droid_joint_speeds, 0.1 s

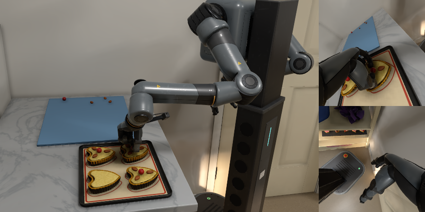R joints -55 11 -25 136 1 -76 1, 151 -183 782, -54 4 -84, 83 20 -52, 96, tips 17 -13 122, 29 106 123, 6 107 125, -18 107 121. L joints -52 12 51 118 82 -79 -70, 106 527 855, 0 0 -100, -94 34 0, 11, tips 17 -27 107, 26 -65 109, 6 -44 72, -13 -40 64. Torso joints 728. Base. Camera -616 1225 1432, 60 -70 -38, -75 -67 4

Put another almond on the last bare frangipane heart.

[0.00, 0.00, 0.00, 0.00, 0.00, 0.00, 0.00, 0.00, 0.000, 0.000, 0.000, 0.000, 0.000, 0.000, 0.000, 0.000, 0.000, 0.000, 0.000, 0.000, 0.00, 0.00, 0.00, 0.00, 0.00, 0.00, 0.00, 0.88, 0.000, 0.000, 0.000, 0.000, 0.000, 0.000, 0.000, 0.002, 0.015, 0.001, -0.001, 0.009, 0.000, 0.000, 0.000, 0.00]
